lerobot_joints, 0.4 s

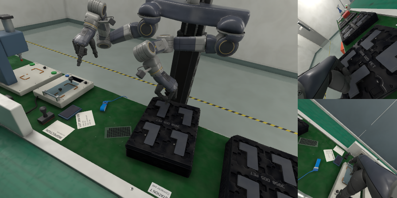R joints 75 70 -49 114 67 -101 20, 429 -349 207, 1 0 -100, 100 0 1, 72, tips 15 -12 123, 15 106 124, 6 44 74, -10 40 66, -22 39 59. L joints -78 80 78 81 -117 -104 85, 404 55 109, -8 0 -100, 10 -99 -1, 0, tips 29 -51 83, 16 -52 126, 6 -44 78, -10 -40 73, -25 -39 69. Torso joints 446. Camera 992 221 563, -74 -31 -60, -44 89 9
{"right_j1.pos": 74.9, "right_j2.pos": 69.8, "right_j3.pos": -48.5, "right_j4.pos": 113.9, "right_j5.pos": 67.3, "right_j6.pos": -100.8, "right_j7.pos": 20.5, "right_grip.pos": 75, "right_thumb_x.pos": 14.9, "right_thumb_y.pos": -12.1, "right_thumb_z.pos": 123.0, "right_index_x.pos": 15.5, "right_index_y.pos": 105.7, "right_index_z.pos": 123.7, "right_middle_x.pos": 6.2, "right_middle_y.pos": 43.6, "right_middle_z.pos": 74.2, "right_ring_x.pos": -9.8, "right_ring_y.pos": 40.2, "right_ring_z.pos": 65.8, "right_little_x.pos": -21.8, "right_little_y.pos": 38.7, "right_little_z.pos": 59.3, "left_j1.pos": -78.2, "left_j2.pos": 80.1, "left_j3.pos": 78.3, "left_j4.pos": 81.2, "left_j5.pos": -116.7, "left_j6.pos": -104.3, "left_j7.pos": 85.0, "left_grip.pos": 0, "left_thumb_x.pos": 28.8, "left_thumb_y.pos": -51.0, "left_thumb_z.pos": 83.1, "left_index_x.pos": 16.5, "left_index_y.pos": -52.4, "left_index_z.pos": 125.9, "left_middle_x.pos": 5.7, "left_middle_y.pos": -44.3, "left_middle_z.pos": 77.7, "left_ring_x.pos": -10.4, "left_ring_y.pos": -40.5, "left_ring_z.pos": 73.1, "left_little_x.pos": -25.2, "left_little_y.pos": -38.5, "left_little_z.pos": 69.2, "t1.pos": 446.1}

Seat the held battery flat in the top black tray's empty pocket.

{"right_j1.pos": 74.9, "right_j2.pos": 69.8, "right_j3.pos": -48.5, "right_j4.pos": 113.9, "right_j5.pos": 67.3, "right_j6.pos": -100.8, "right_j7.pos": 20.5, "right_grip.pos": 75, "right_thumb_x.pos": 14.8, "right_thumb_y.pos": -12.1, "right_thumb_z.pos": 123.1, "right_index_x.pos": 15.9, "right_index_y.pos": 105.2, "right_index_z.pos": 124.4, "right_middle_x.pos": 6.1, "right_middle_y.pos": 43.4, "right_middle_z.pos": 73.5, "right_ring_x.pos": -9.9, "right_ring_y.pos": 39.5, "right_ring_z.pos": 65.7, "right_little_x.pos": -21.7, "right_little_y.pos": 38.9, "right_little_z.pos": 59.1, "left_j1.pos": -78.8, "left_j2.pos": 79.2, "left_j3.pos": 78.1, "left_j4.pos": 80.7, "left_j5.pos": -117.0, "left_j6.pos": -104.5, "left_j7.pos": 86.1, "left_grip.pos": 0, "left_thumb_x.pos": 21.0, "left_thumb_y.pos": -43.8, "left_thumb_z.pos": 80.4, "left_index_x.pos": 16.8, "left_index_y.pos": -48.3, "left_index_z.pos": 124.6, "left_middle_x.pos": 5.6, "left_middle_y.pos": -43.8, "left_middle_z.pos": 75.0, "left_ring_x.pos": -9.4, "left_ring_y.pos": -39.5, "left_ring_z.pos": 66.1, "left_little_x.pos": -22.7, "left_little_y.pos": -38.3, "left_little_z.pos": 59.6, "t1.pos": 446.1}
